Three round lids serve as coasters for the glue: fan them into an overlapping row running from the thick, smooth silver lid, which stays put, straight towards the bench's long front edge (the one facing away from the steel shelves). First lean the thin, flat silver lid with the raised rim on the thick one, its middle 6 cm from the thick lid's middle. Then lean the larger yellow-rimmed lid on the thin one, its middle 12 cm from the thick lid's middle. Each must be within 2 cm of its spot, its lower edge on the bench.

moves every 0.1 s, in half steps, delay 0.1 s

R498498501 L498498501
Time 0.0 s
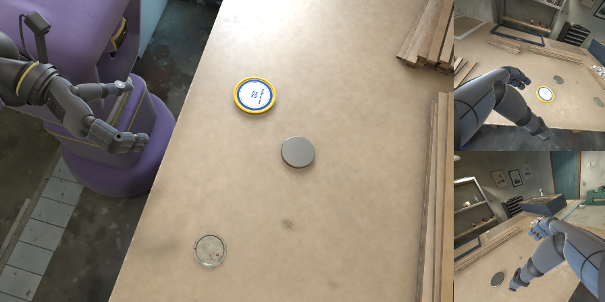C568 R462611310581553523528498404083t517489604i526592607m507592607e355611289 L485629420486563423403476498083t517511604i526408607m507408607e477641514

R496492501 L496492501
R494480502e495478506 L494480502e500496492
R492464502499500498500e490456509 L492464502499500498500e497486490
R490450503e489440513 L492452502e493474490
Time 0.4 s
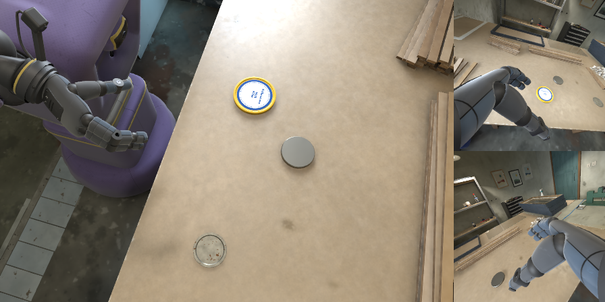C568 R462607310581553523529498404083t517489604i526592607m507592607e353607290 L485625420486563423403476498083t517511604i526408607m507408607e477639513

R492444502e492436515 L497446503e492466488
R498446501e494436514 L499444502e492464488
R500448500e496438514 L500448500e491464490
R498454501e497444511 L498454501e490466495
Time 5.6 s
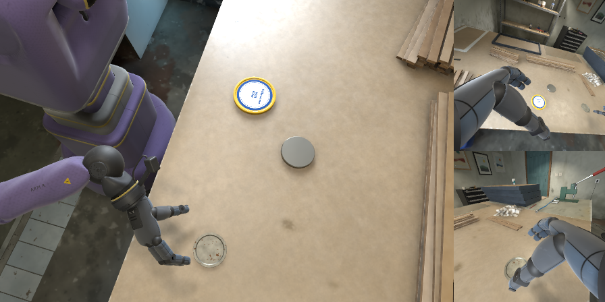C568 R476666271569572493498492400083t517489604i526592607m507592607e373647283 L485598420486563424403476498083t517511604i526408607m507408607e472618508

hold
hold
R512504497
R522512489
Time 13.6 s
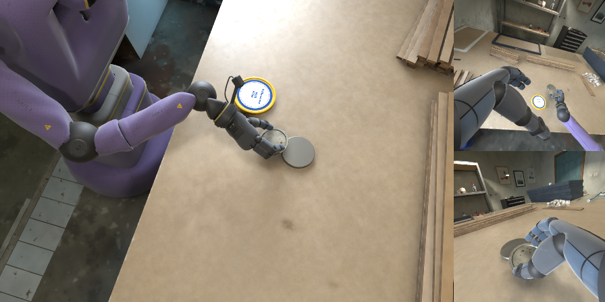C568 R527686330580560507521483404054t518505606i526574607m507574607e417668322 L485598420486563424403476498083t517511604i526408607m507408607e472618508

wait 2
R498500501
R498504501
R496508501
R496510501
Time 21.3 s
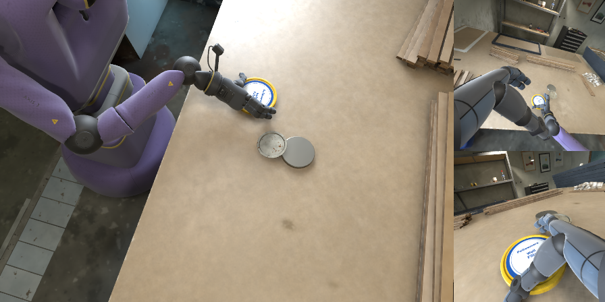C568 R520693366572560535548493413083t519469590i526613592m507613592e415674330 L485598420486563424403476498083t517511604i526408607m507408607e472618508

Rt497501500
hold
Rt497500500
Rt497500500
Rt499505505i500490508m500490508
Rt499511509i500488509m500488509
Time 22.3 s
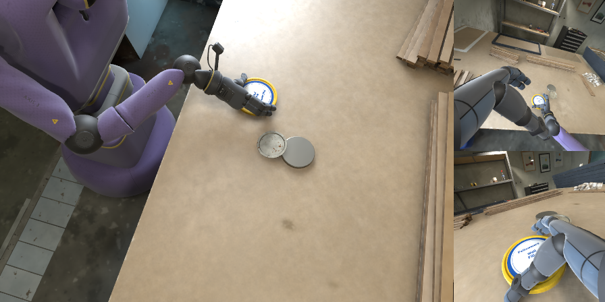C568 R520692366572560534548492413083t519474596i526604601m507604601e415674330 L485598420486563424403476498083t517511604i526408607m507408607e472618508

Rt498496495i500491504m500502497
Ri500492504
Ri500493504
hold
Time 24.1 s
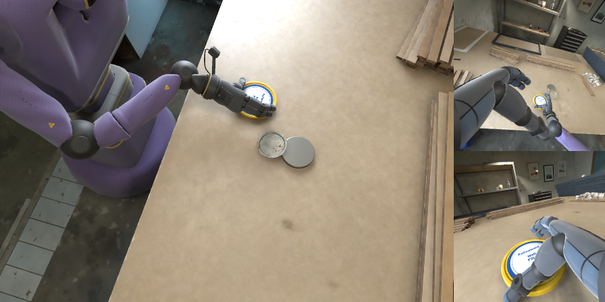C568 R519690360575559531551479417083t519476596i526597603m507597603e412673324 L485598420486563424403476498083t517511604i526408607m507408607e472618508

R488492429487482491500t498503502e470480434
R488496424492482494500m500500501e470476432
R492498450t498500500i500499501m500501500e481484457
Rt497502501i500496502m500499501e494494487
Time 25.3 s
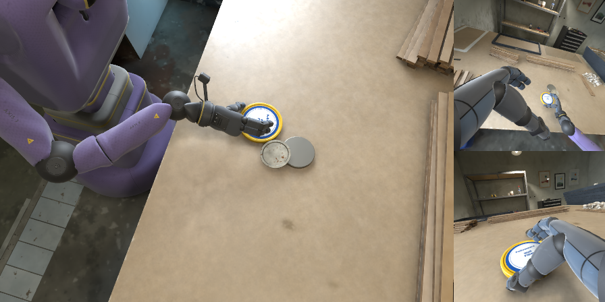C568 R517689347573558536559473424083t520489603i526589607m507589607e406669311 L485598420486563424403476498083t517511604i526408607m507408607e472618508

Rt495499500i500504499m500504499
R498498501500504500500t496500500i500499500m500499500
R498494499503508503500t496503501i500495501m500497501
R495490497508514506500t497507501i500492501m500496501
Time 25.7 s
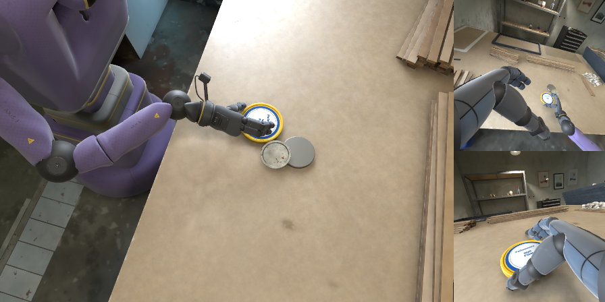C568 R517688346573558535557475422083t519488604i526591606m507591606e407669312 L485598420486563424403476498083t517511604i526408607m507408607e472618508

R496484495512520507500t498500500i500501500m500501500
R496482493515524510500
R495482489518528511500
R494486487520530511500t500499500
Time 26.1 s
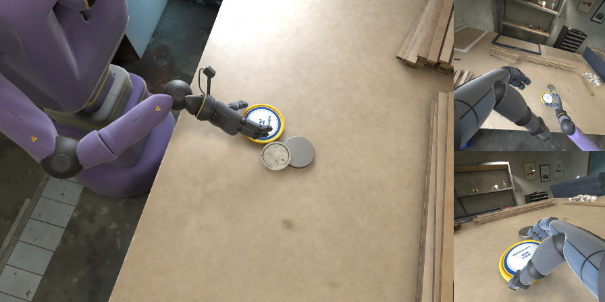C568 R516686344575560529544488411083t517489604i526592607m507592607e409670315 L485598420486563424403476498083t517511604i526408607m507408607e472618508

R494488487520530511500e521500521
R494490485518530511500e522496519
R494492487515526510500
R495494489511520509500
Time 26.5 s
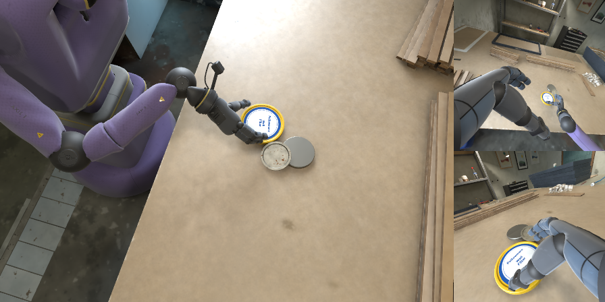C568 R515684341575562521524503403083t517489604i526592606m507592606e412670319 L485598420486563424403476498083t517511604i526408607m507408607e472618507

R495494491508514506500
R496494493505508503500
hold
hold
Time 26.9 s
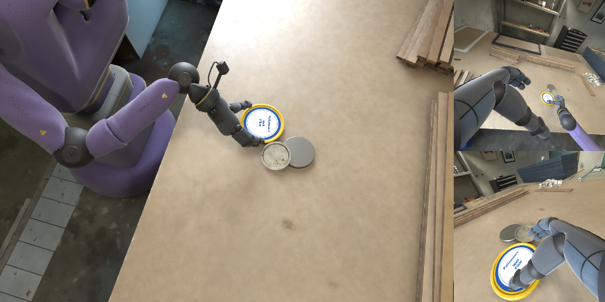C568 R515684340575564519518508402083t517489604i526592606m507592606e413670320 L485598420486563424403476498083t517511604i526408607m507408607e472618507

hold
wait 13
R499508496
R503520495
R509518508
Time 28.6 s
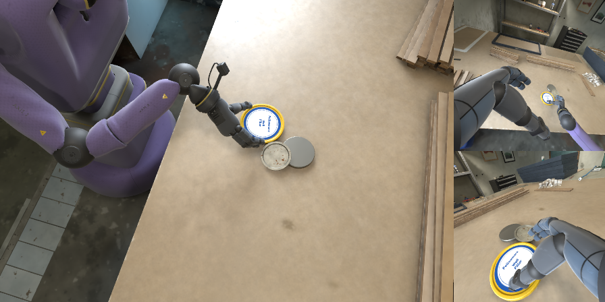C568 R515686339575564519518508402083t517489604i526592606m507592606e413671320 L485598420486563424403476498083t517511604i526408607m507408607e472618507

R514508527
R514502542
R511498547
R509496547500500500500e524492533
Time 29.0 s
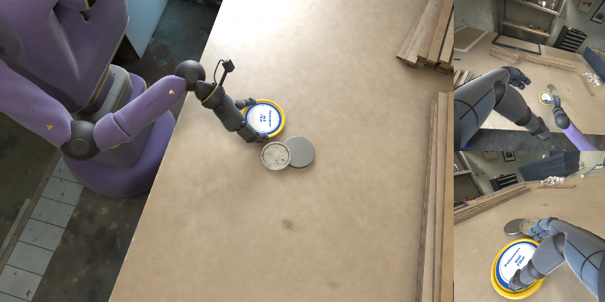C568 R519688347575564519518508402083t517489604i526592606m507592606e417671327 L485598420486563424403476498083t517511604i526408607m507408607e472618507

R509496545
R509496545
R508496543
R508496535
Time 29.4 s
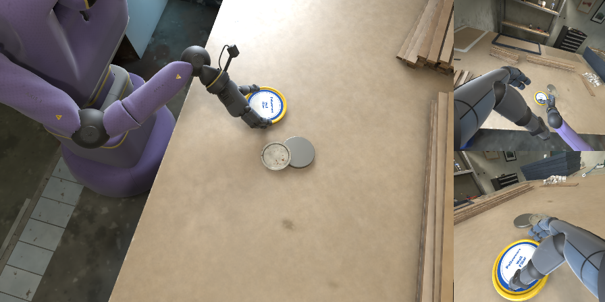C568 R521688357575564519517508402083t517489604i526592606m507592606e421670334 L485598420486563424403476498083t517511604i526408607m507408607e472618508

R505496526
R499486504
R496476485498500501500
R499474461494500500500
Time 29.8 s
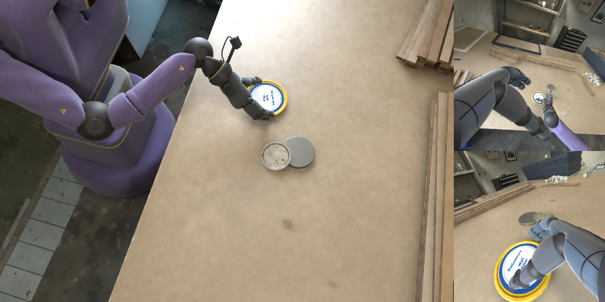C568 R522685358574564518517508402083t517489604i526592606m507592606e422669335 L485598420486563424403476498083t517511604i526408607m507408607e472618508

R507480444491498498500e500484465
R514488425489500497500e498482459
R517494414489500497500e497484461
R519498409489500497500e494484464
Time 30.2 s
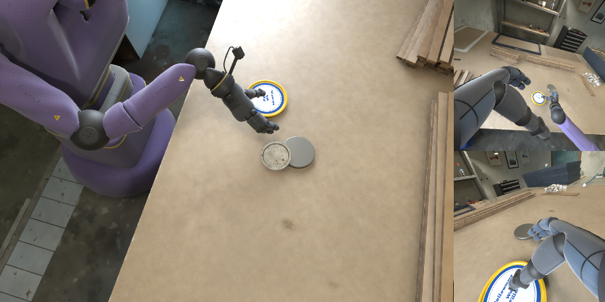C568 R525683343575565514518500402083t517489604i526592606m507592606e421666327 L485598420486563424403476498083t517511604i526408607m507408607e472618508

R519498413489500497500e495484468
R513500423489500497500
R508504435491500498500
R505504453494500500500
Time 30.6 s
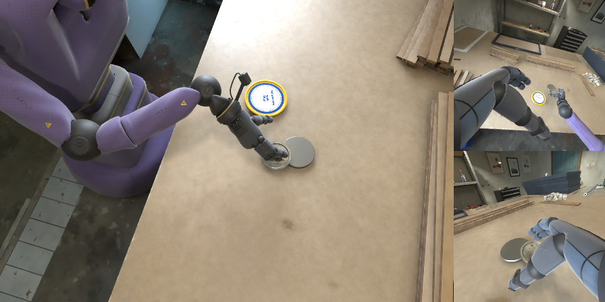C568 R528684326576564509518492402083t517489604i526592606m507592606e420664321 L485598420486563424403476498083t517511604i526408607m507408607e472618508

R500502471
R497500484
hold
R498498501
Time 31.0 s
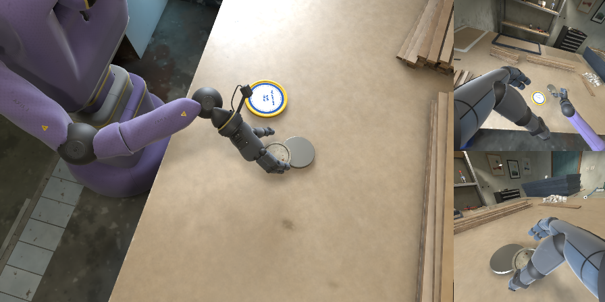C568 R528685322576565508518491402083t517489604i526592606m507592606e419664319 L485598420486563424403476498083t517511604i526408607m507408607e472618508

hold
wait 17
R499500502
R496504501499500498500
R496508501
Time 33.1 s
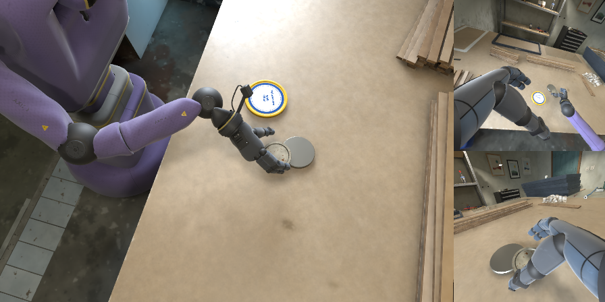C568 R529685323576564508518491402083t517489604i526592606m507592606e419664320 L485598420486563424403476498083t517511604i526408607m507408607e472618508

R496510499
R498508501
R498508501
R498508501
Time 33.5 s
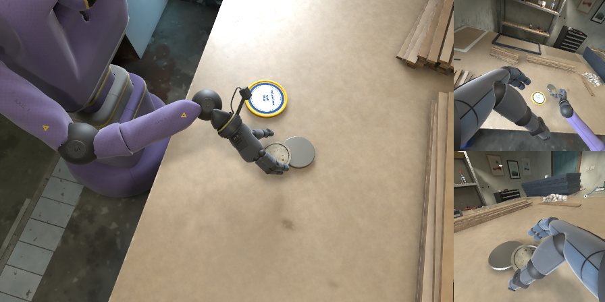C568 R528687323576564508518490402083t517489604i526592606m507592606e418665320 L485598420486563424403476498083t517511604i526408607m507408607e472618508

R498510499
R498508499
hold
hold
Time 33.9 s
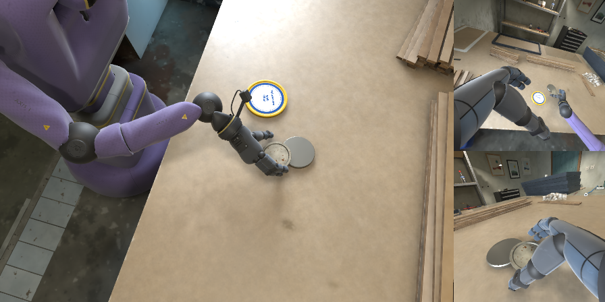C568 R528690322576564508518490402083t517489604i526592606m507592606e418666321 L485598420486563424403476498083t517511604i526408607m507408607e472618508

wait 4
Rt500510502i500493500m500493500
Ri500488500m500488500
Rt500509501i500488500m500488500
Rt500506500i500495500m500495500
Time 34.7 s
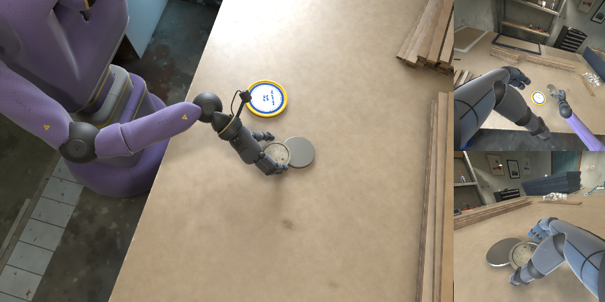C568 R528690322576564508518490402071t517497606i526583606m507583606e418666321 L485598420486563424403476498083t517511604i526408607m507408607e472618508

Rt499499500i500495500m500501500
Rt499502500i500498500m500499500
Rt499506501i500496500m500498500
Rt500512501i500492500m500495500
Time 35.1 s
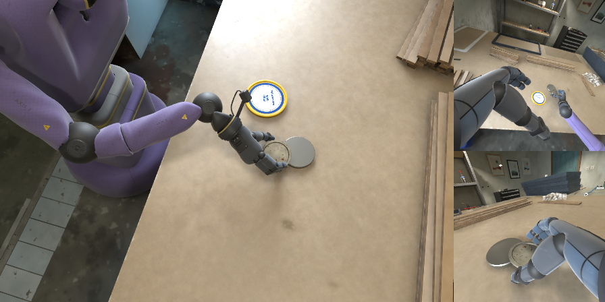C568 R528690322576564508518490402066t517499606i526581606m507581606e418666321 L485598420486563424403476498083t517511604i526408607m507408607e472618508

Rt500511501i500492500
Rt500509500i500492500m500496500
Rt500507500i500493500m500496500
Ri500492500
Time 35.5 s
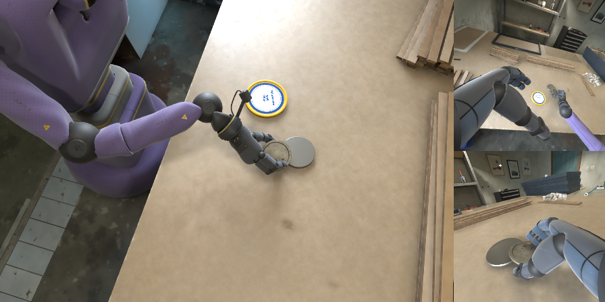C568 R528690322576564508518490402056t517506606i526578607m507578607e418666321 L485598420486563424403476498083t517511604i526408607m507408607e472618508

hold
Rt499504500i500494500
Rt499503500i500495500m500497500
Rt499501500i500496500m500498500
R497494503502504499500t499501500i500497500
R497492505502508499500t499500500
R497492511500518500500m500499500
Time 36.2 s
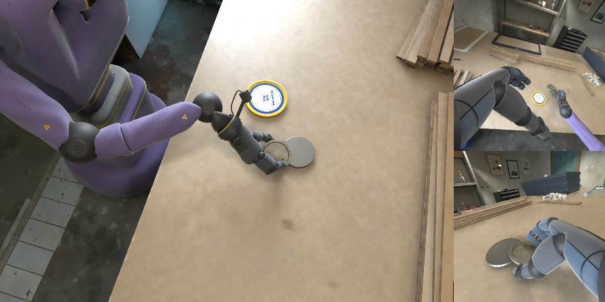C568 R528689323577564507516491402056t517505606i526577607m507577607e419666322 L485598420486563424403476498083t517511604i526408607m507408607e472618508

R497494518500528500500i500499500e529492544
R498494523499536498500t501500500e538488558
R498494523499538498500i500501500e541484569
R500496521500538500500t500498500m500502500
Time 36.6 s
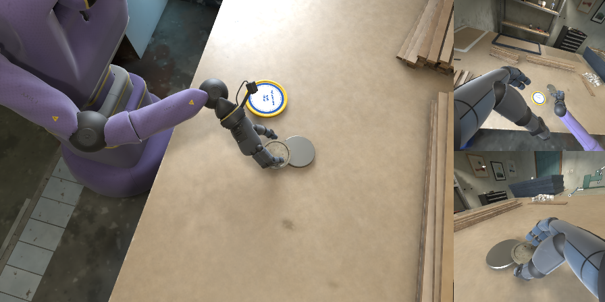C568 R528689326577564490495491401055t517506606i526576607m507576607e425664333 L485598420486563424403476498083t517511604i526408607m507408607e472618507

R501496518500534500500i500501500
R499498513500522500500i500501500m500501500
R497498505500510500500
hold
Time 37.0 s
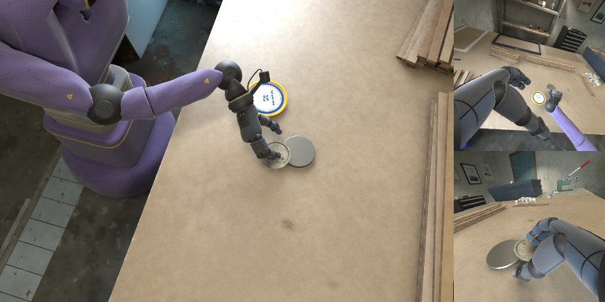C568 R529689329573564474474491404058t517504606i526577607m507577607e431660343 L486598421486563424403476498083t517511604i526408607m507408607e472618508

R498496499
hold
Rt500495500i500505500m500505500
R496492499t500485498i500515500m500515500
R496488499
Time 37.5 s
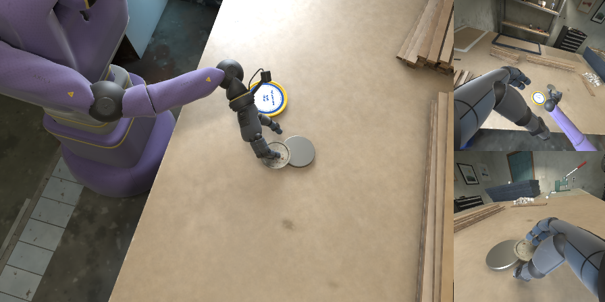C568 R529689329572564474474491404062t516502606i526579607m507579607e431660343 L485598420486563424403476498083t517511604i526408607m507408607e472618508

R496488495502496499500
R497490488504492499500
R497492482508488500500
R498492480510484499500
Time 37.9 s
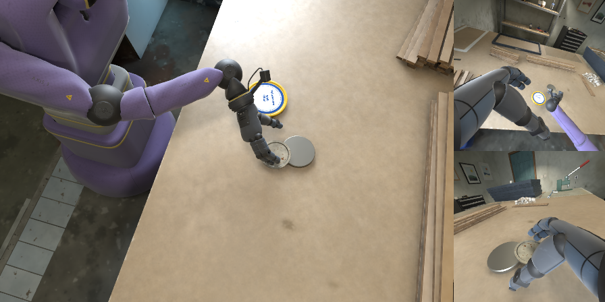C568 R529687328574564478478493403083t516489604i526592607m507592607e429661339 L485598420486563424403476498083t517511604i526408607m507408607e472618508

R498494480510482499500
R499496482510482499500
R498498486508486498500
R497498488504490499500
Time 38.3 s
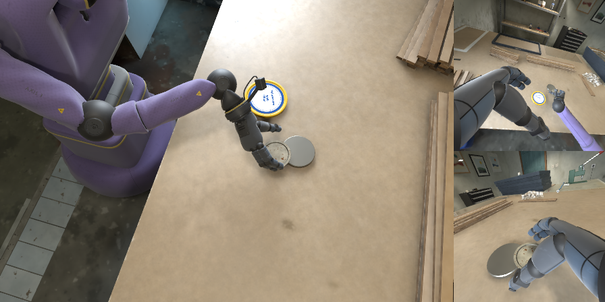C568 R529686324576565493490500400083t516489604i526592607m507592607e425663331 L485598420486563424403476498083t517511604i526408607m507408607e472618508

R498498492
hold
hold
hold
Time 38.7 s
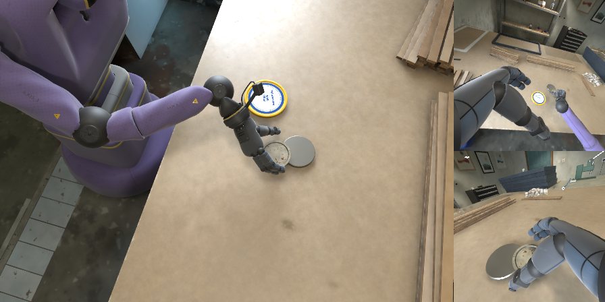C568 R529687323576564496493501400083t516489604i526592607m507592607e424663330 L485598420486563424403476498083t517511604i526408607m507408607e472618508

R496498501502500499500
R496502501
R498508501
R498510501
R496510501
